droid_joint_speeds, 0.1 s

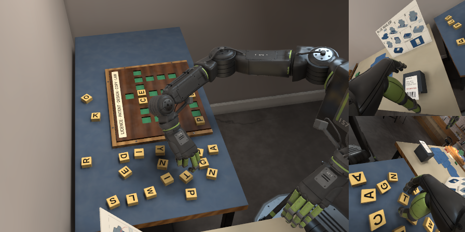R joints 76 51 -78 68 118 -84 -86, 506 -290 60, 0 0 -100, -17 99 0, 43, tips 15 18 124, 24 76 125, 6 76 125, -10 40 66, -21 39 59. L joints 105 36 -84 129 71 -96 92, 402 80 221, 1 0 -100, -100 0 -1, 96, tips 15 12 123, 21 -106 124, 4 -106 125, -13 -107 122, -28 -104 102. Torso joints 363. Base. Camera 934 306 1016, -38 -59 -71, -85 53 0

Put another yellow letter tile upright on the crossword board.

[0.10, -0.13, -0.23, -0.11, 0.07, 0.09, -0.08, 0.55, 0.000, 0.000, 0.000, 0.000, 0.000, 0.000, 0.000, 0.000, 0.000, 0.000, 0.000, 0.000, 0.000, 0.000, 0.000, 0.00, 0.00, 0.00, 0.01, 0.00, -0.01, 0.01, 0.00, 0.000, 0.000, 0.000, 0.000, 0.000, 0.000, 0.000, 0.000, 0.000, 0.000, 0.000, 0.000, 0.000, 0.000, 0.000, 0.001, 0.000, 0.000, 0.00]
